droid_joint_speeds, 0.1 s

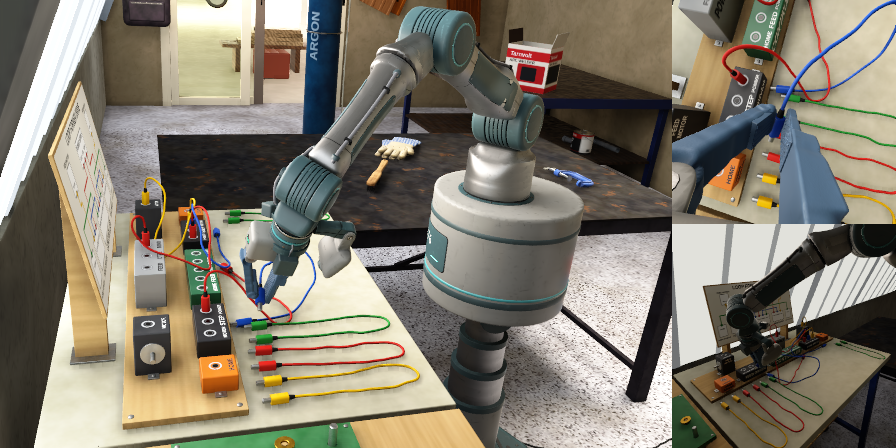R joints -44 56 70 -29 64 -35, 579 387 104, 22 -39 -90, -97 -12 -19, 12. Torso joints 250. Base. Camera 630 1396 655, -15 -91 -38, -99 13 7

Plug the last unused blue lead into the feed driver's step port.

[-0.29, 0.44, -0.49, -0.88, 0.56, -0.29, 1.00, 0.000, 0.000, 0.000, 0.00]
